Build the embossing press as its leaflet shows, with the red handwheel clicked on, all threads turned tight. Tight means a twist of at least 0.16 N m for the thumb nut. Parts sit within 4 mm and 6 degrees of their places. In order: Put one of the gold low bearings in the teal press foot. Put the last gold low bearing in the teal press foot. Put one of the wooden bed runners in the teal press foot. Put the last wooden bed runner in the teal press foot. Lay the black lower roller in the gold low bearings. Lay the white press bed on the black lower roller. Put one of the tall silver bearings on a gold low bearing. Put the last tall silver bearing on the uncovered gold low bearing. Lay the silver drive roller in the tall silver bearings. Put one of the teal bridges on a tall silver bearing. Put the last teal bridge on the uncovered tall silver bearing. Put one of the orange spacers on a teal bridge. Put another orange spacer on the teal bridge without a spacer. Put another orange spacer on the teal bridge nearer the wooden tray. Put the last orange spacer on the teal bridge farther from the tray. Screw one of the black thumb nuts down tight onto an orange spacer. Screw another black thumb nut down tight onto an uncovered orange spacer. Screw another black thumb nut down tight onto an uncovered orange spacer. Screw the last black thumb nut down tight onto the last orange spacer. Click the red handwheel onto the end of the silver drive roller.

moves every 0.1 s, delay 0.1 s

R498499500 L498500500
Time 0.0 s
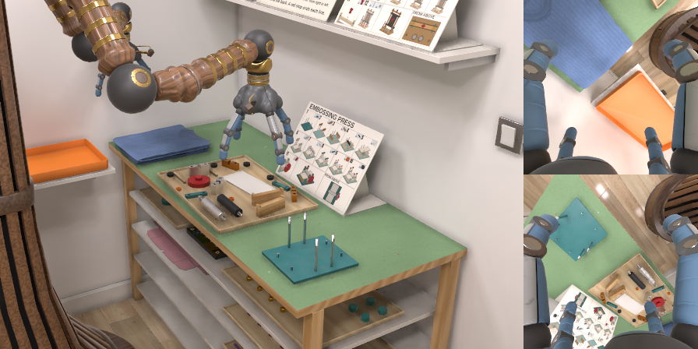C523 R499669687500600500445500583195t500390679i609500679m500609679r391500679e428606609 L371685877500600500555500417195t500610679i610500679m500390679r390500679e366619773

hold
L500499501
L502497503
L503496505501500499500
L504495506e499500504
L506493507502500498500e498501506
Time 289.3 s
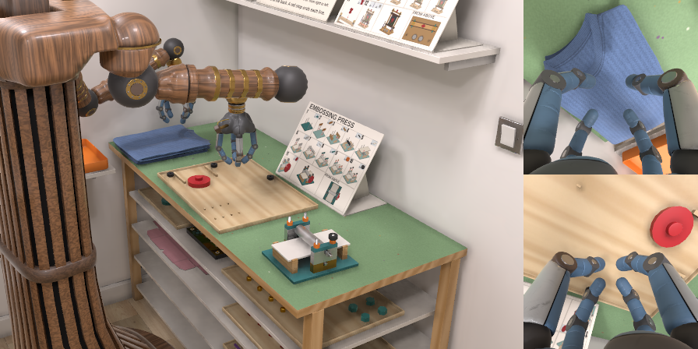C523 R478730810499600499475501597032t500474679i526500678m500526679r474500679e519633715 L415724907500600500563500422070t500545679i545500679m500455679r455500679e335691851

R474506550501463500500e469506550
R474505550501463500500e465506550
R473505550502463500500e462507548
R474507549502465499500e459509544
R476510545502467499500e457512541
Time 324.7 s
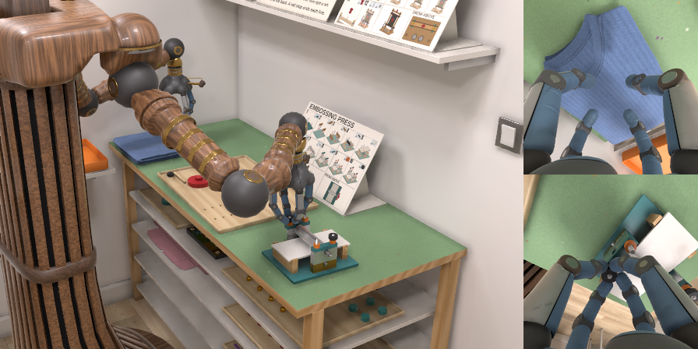C523 R523728695500600500534500406018t500479679i517493678m508516677r482510678e491663596 L415724907500600500563500422070t500545679i545500679m500455679r455500679e335691851

R498493499t500498500i501502500m498502500r497499500
R498485500t500498499i501502499m498502499r497500500
R498479506500498500500t500496499i506503499m497505500r494497500
R497478522500495500500t500497500i506504500m496506501r495494501
R495483538499491500500i505504501m495505502r496493501e534491534
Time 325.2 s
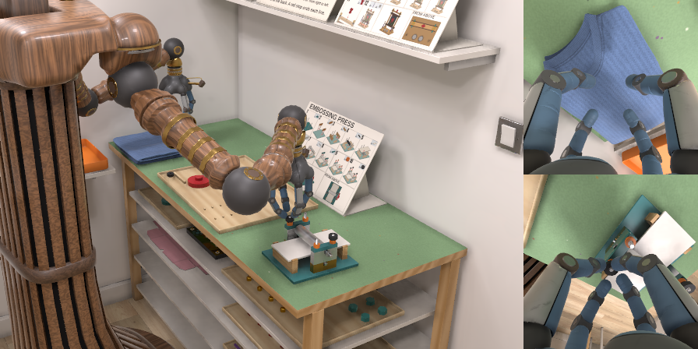C523 R523722696500600501534500406025t500475679i521495678m506520677r478509678e493661596 L415723907500600500563500422070t500545679i545500679m500455679r455500679e335691851

R493491550499488500500i502503500r498494500e538493544
R493498555500487500500i501502500m498502501r499496500e536497550
R492501556501487500500m499501500e531501552
R492502556501487500500m499501500e528501554
R492503555501487500500e524500556
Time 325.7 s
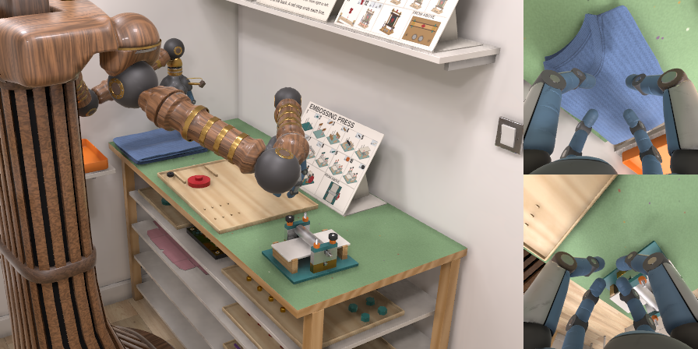C523 R520718723500600499554500416033t500473679i526499679m501526679r474501678e511658620 L415724907500600500563500422070t500545679i545500679m500455679r455500679e335691851

R492504555501487500500e520500556
R493505555501488500500e517499556
R493507555501488499500
R493508555501487499500
R493510555501487500500e506500555
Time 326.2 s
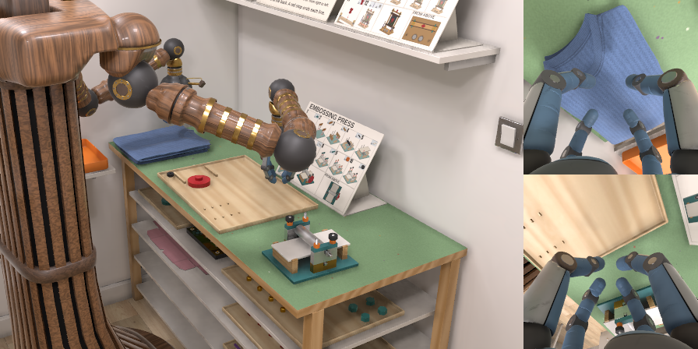C523 R516721755500600499572500431033t500473679i526499679m500526679r474500678e522657652 L415724907500600500563500422070t500545679i545500679m500455679r455500679e335691851

R493511554502487500500e503498554
R494511553502487499500e500498553
R494512553501488499500e496500554
R494513554501488499500e493500555
R494513554502487499500e490499554
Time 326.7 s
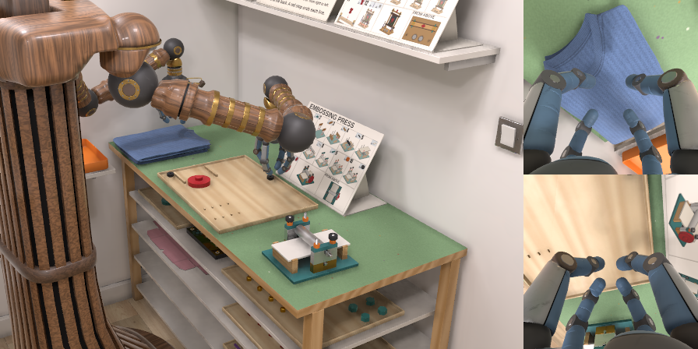C523 R512727786499600499587500451033t500473679i526499679m500526679r474500678e523657683 L415724907500600500563500422070t500545679i545500679m500455679r455500679e335691851

R494513552502487500500e487499552
R495514549502488500500e484500550
R496516541502490499500e484502542
R497518525502494499500
R500517509
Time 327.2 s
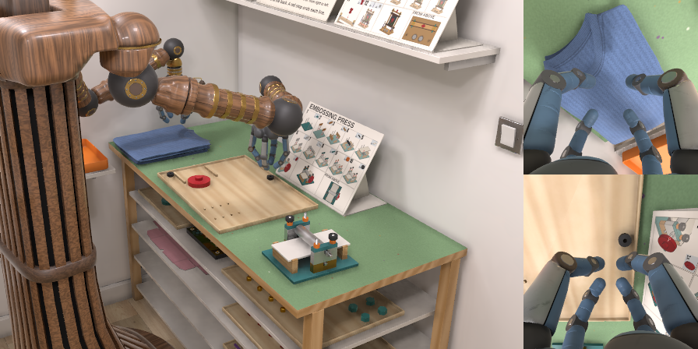C523 R508736815499600499596501472033t500473679i526499679m500526679r474500678e515656711 L415724907500600500563500422070t500545679i545500679m500455679r455500679e335691851

R501510500
R501502498501500499500
R501499498
hold
hold
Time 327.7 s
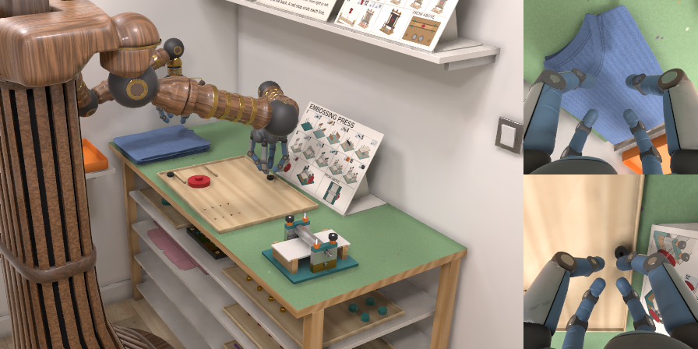C523 R508741818500600500597500474033t500473679i526499679m500526679r474500678e514658714 L415724907500600500563500422070t500545679i545500679m500455679r455500679e335691851

hold
R501499498
hold
hold
hold
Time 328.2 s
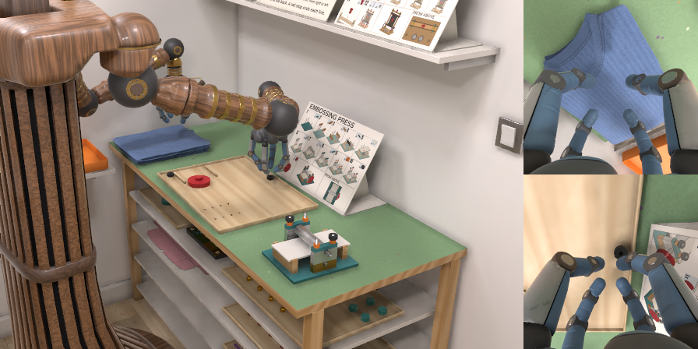C523 R508741818500600500597500474033t500473679i526499679m500526679r474500678e514658714 L415724907500600500563500422070t500545679i545500679m500455679r455500679e335691851

R500509499
R501518498
R500519498
R500515499
R500508499e497502503
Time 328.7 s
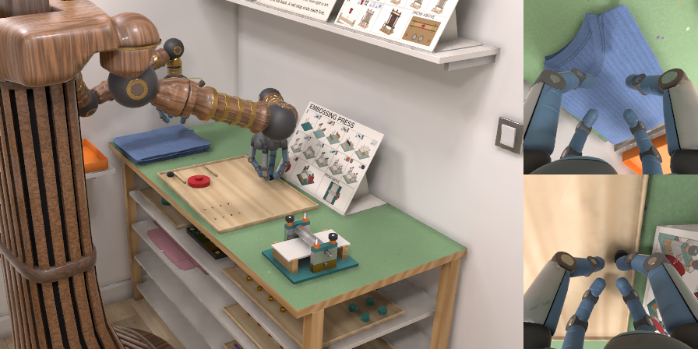C523 R509748818500600500597500474033t500473679i526499679m500526679r474500678e512661714 L415724907500600500563500422070t500545679i545500679m500455679r455500679e335691851

hold
Ri503501502
hold
hold
R497502498i504501503
R495502498i505501503
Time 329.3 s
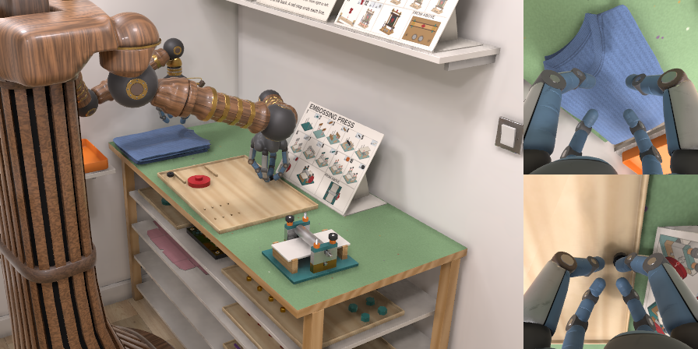C523 R509749818500600500597500474033t500473679i524500677m500526679r474500678e512662714 L415724907500600500563500422070t500545679i545500679m500455679r455500679e335691851

R493502498
R493503498i506498503
R492503498
R492503498i506496504
R492503498i507496504
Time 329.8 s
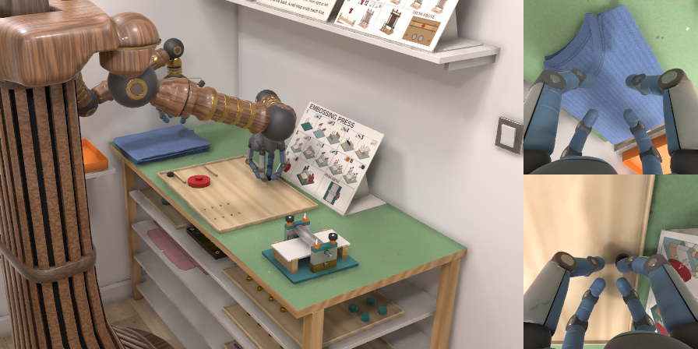C523 R507748818501600500597500474033t500473679i524503678m500526679r474500678e512662714 L415724907500600500563500422070t500545679i545500679m500455679r455500679e335691851

R493503498i507496504
R495503498i508496504
Ri508496504
Ri508496504
hold
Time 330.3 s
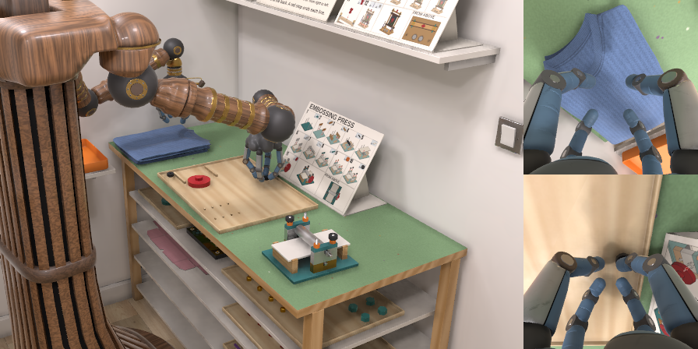C523 R504748818501600501597500474033t500473679i525501678m500526679r474500678e511663714 L415724907500600500563500422070t500545679i545500679m500455679r455500679e335691851

R498503498i509496504
R498500498
R499492501
R501485505i508497503
R505485512i499501499e497488516
R507491516i495503497
R504496511i494503497
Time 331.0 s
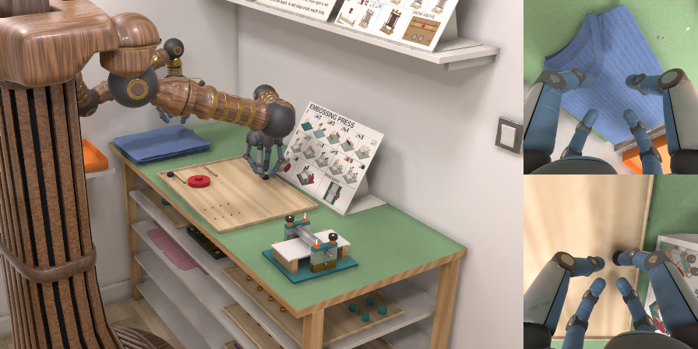C523 R505744821500600500597500474033t500473679i533497682m500526679r474500678e511660717 L415724907500600500563500422070t500545679i545500679m500455679r455500679e335691851

hold
hold
hold
R500509499t500498500i501500500m500502500r498500500
R501519500501500500500
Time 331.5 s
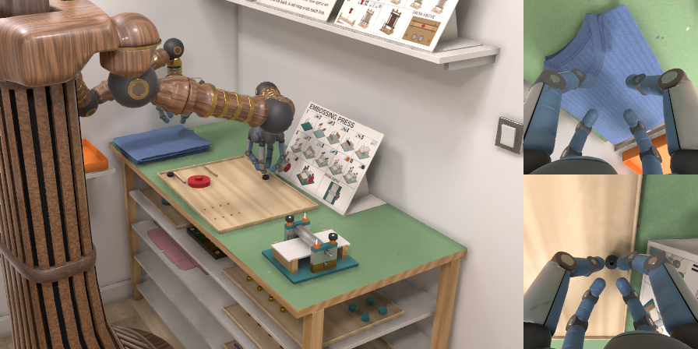C523 R506743824500600500597500474033t500473679i527500679m500526679r474500678e510658720 L415724907500600500563500422070t500545679i545500679m500455679r455500679e335691851

R500521500t500499500
R500517500
R500509499
R500502498
Rt500499500
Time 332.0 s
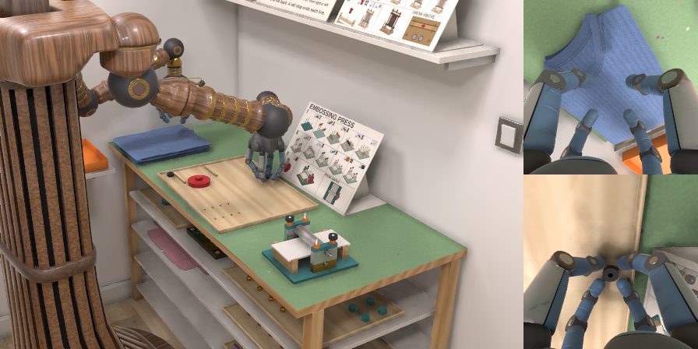C523 R506752825500600500597500474036t500472679i528500679m500528678r472500678e508663721 L415724907500600500563500422070t500545679i545500679m500455679r455500679e335691851

Ri501500500
Rt500502500i498500500m500498500r502500500
Rt500504500i496500500m500496500r504500500
hold
Rt500504500i495500500m500496500r504500500
Rt500504500i496500500m500496500r504500500
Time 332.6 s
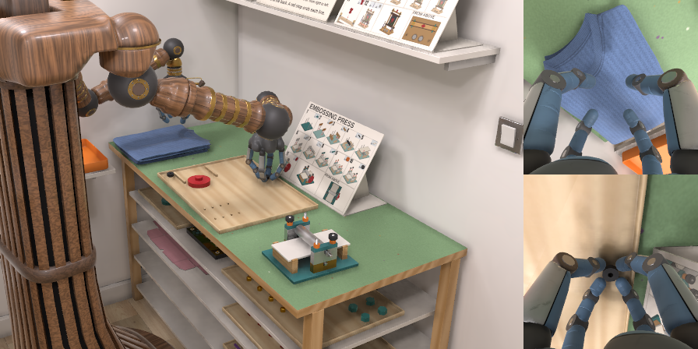C523 R506752825500600501597500474029t500476678i524500679m500524678r475500678e508663721 L415724907500600500563500422070t500545679i545500679m500455679r455500679e335691851

Rt500504500i496500500m500496500r504500500
Rt500504500i495500500m500496500r504500500
Rt500499500m500501500r504500500
Rt500502499i497500499m500497499r502500499
Rt500505497i493500496m500493496r507500496
hold
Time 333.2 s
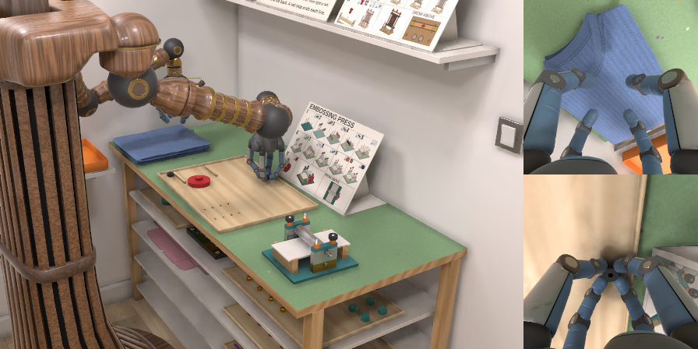C523 R506752825500600501597500474023t500479679i520500679m500521679r479500679e508663721 L415724907500600500563500422070t500545679i545500679m500455679r455500679e335691851

Rt500504498
R500499498i494500497r506500497
R500491498e501493504
R500480498500499500500e504488502
R500469495500497500500e507485499
R501464491500493500500e509485495
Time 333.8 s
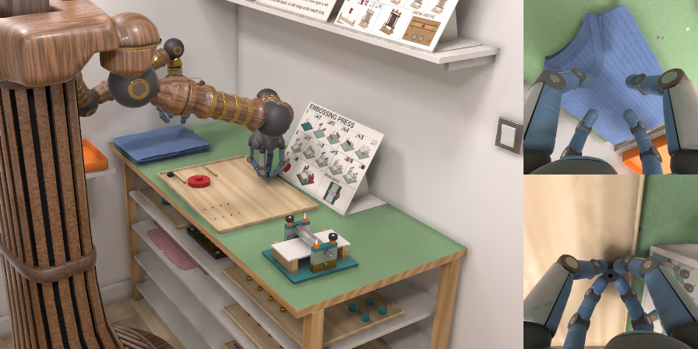C523 R507748825500600501597500475021t500480678i520500678m500520678r479500678e509660720 L415724907500600500563500422070t500545679i545500679m500455679r455500679e335691851

R504466480500482500500e514484485
R507474469500471500500e517486476
R509482463499465501500e517487469
R509488460499462501500e515490468
R509490460499461500500e513492467
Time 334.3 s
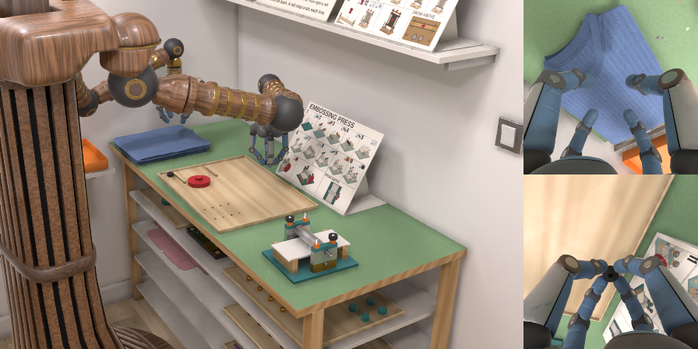C523 R509732812501600501599499516021t500480678i520500678m500520678r479500678e518652708 L415724907500600500563500422070t500545679i545500679m500455679r455500679e335691851

R509490460499461500500e512490467
R509491460499462501500e511488467
R509491460499462501500e510487466
R509490460499461500500e508488467
R509491459499461500500e507486465
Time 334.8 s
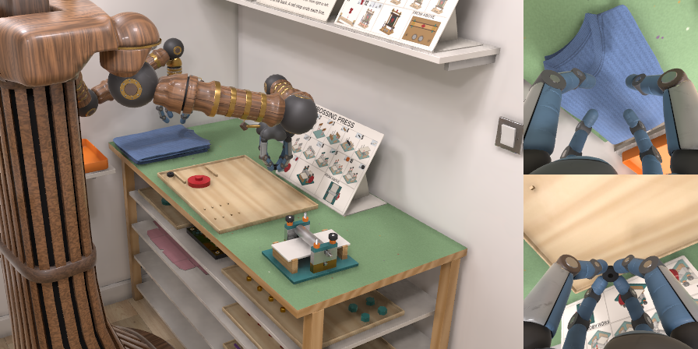C523 R514727791500600501561499579021t500480678i520500678m500520678r479500678e526646686 L415724907500600500563500422070t500545679i545500679m500455679r455500679e335691851

R509491460499462500500
R509491460499462501500
R509491460499462501500e502487467
R509492460499462500500e501485466
R509492460500462500500e499486466
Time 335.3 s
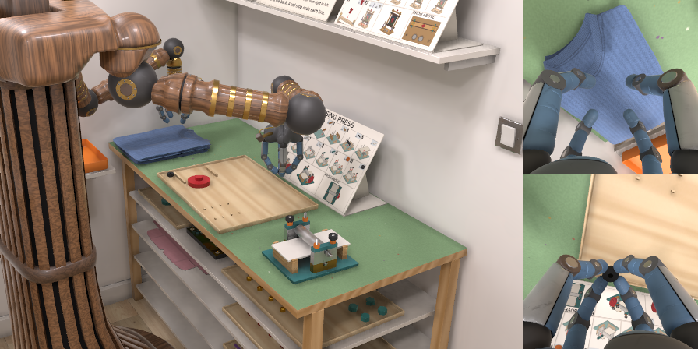C523 R519722769500600501491499600021t500480678i520500678m500520678r479500678e528638665 L415724907500600500563500422070t500545679i545500679m500455679r455500679e335691851

R509493460500462500500e497488466
R509494460499462500500e496488466
R508495461499462500500e495487468
R508496461499461500500e493488467
R509496461500461500500e491488466
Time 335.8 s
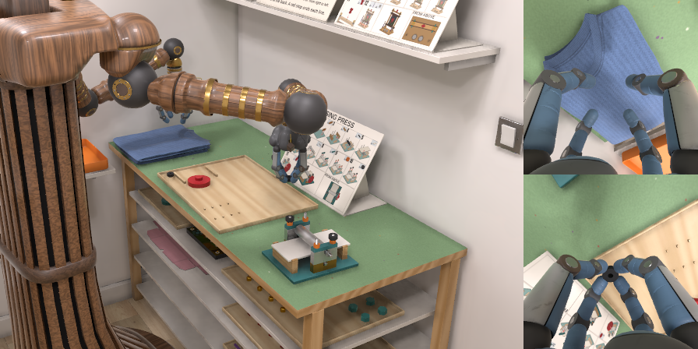C523 R524719747500600501426500567021t500480678i520500678m500520678r479500678e526630643 L415724907500600500563500422070t500545679i545500679m500455679r455500679e335691851

R509498461500462500500e491487469
R508499460499463500500
R508498461499462500500
R509498462500462500500e487488471
R508500461500462500500
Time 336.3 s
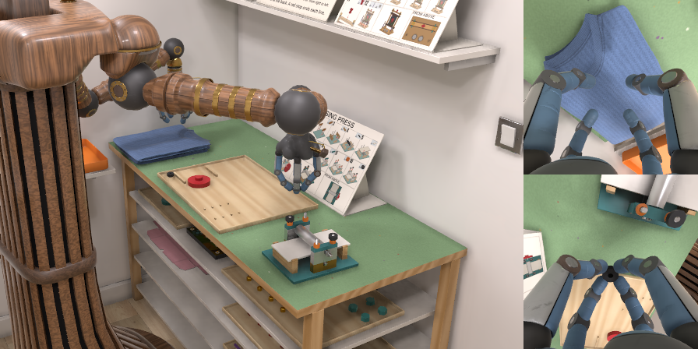C523 R529718727500600500400500506021t500480678i520500678m500520678r479500678e520623623 L415724907500600500563500422070t500545679i545500679m500455679r455500679e335692851

R508500460499462500500
R508500462500463500500
R507501466500466500500e486492478
R504507476500477500500
R502513487500488500500
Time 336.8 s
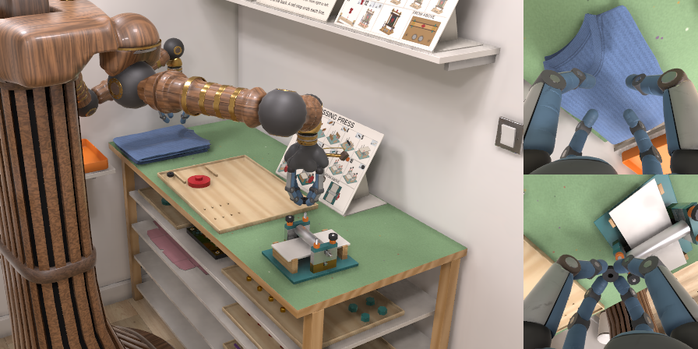C523 R534718706500600501422500438021t500480678i520500678m500520678r479500678e511618607 L415724907500600500563500422070t500545679i545500679m500455679r455500679e335691851

R501510495499494500500
hold
Rt500505497i495499497r505500497
hold
hold
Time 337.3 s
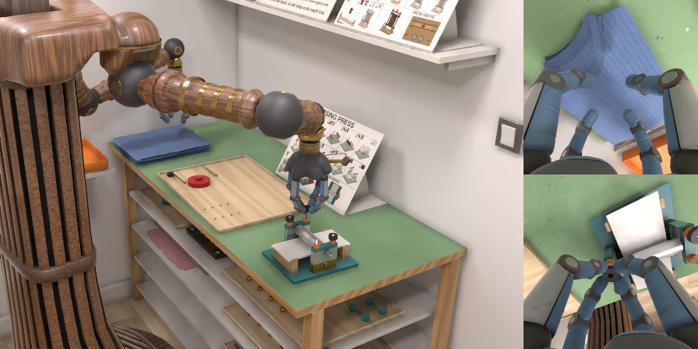C523 R535722701499600500434499424021t500480678i520500678m500520678r479500678e510619605 L415724907500600500563500422070t500545679i545500679m500455679r455500679e335691851

hold
R499499500501500499500
hold
R498499500500500500500
hold
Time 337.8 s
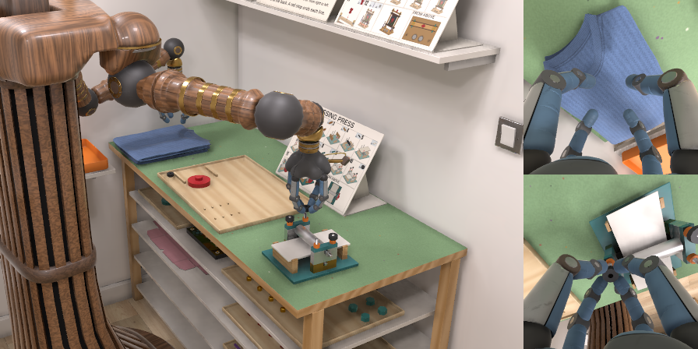C523 R535722701500600501434501425021t500480678i520500678m500520678r479500678e509619605 L415724907500600500563500422070t500545679i545500679m500455679r455500679e335691851

hold
hold
R499503500t500507497i491499496m501490495r509501496
R498506500t500508496i489499495m501489494r511501495
R498507500m500488494r511500495
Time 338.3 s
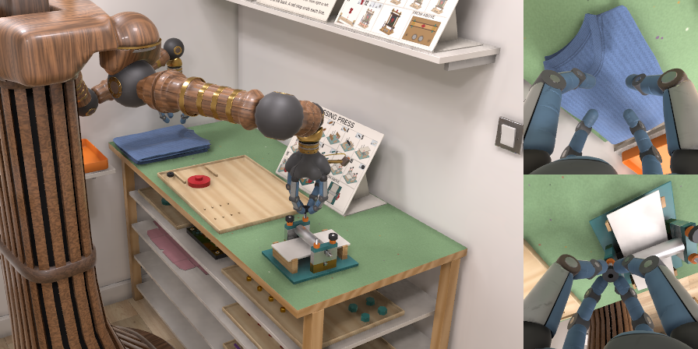C523 R535723701500600500434500425020t500480678i520500678m500520678r480500678e510620605 L415724907500600500563500422070t500545679i545500679m500455679r455500679e335691851

R499506500t500508496
R499503499i489500494
hold
hold
hold
